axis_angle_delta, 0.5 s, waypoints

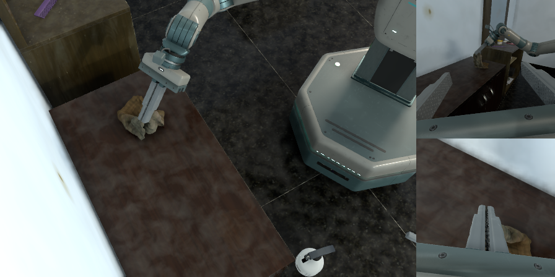R 721 -524 652, 68 -5 -73, -7 -100 0, 3. L 630 175 807, 4 -100 -7, -98 -5 21, 128. Camera 1133 -57 1664, -40 -25 -88, -55 83 1

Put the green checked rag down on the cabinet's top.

right position: 5.0 7.3 -8.7; rotation: 0.06 1.00 0.01 3.0; gripper: 0.0
left rotation: -0.70 -0.69 -0.20 0.1
